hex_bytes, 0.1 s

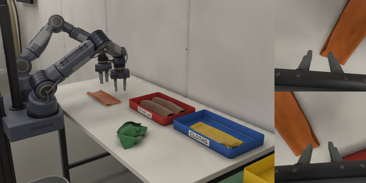R -114 627 1855, 0 100 0, 97 0 23, 41. L -228 627 2027, 0 100 0, -59 0 -81, 41. Base. Camera 1504, -1 33 94, 100 2 0

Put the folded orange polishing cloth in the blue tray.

7E57E67F47FC80D8E1A1B7E08137F97E77FD733A1B800800800
